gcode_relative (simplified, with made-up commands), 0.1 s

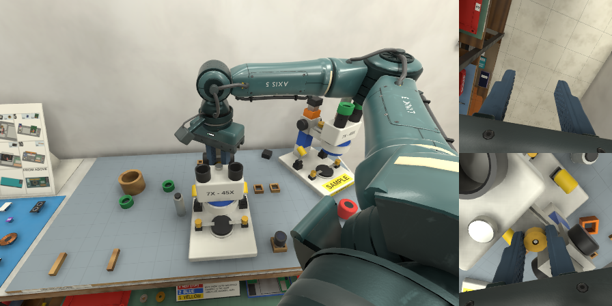R 395 -291 1001, 2 -3 -100, 94 33 1, 25. L 342 272 996, 1 0 -100, -87 50 -1, 47. Base. Head -42 38. Camera 94 -58 1331, 59 -53 -61, -67 -75 0

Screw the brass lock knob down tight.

T1 G91 G1 X0.3 Y0.2 Z-0.1 A0.0 B0.1 C-0.3 S16.6
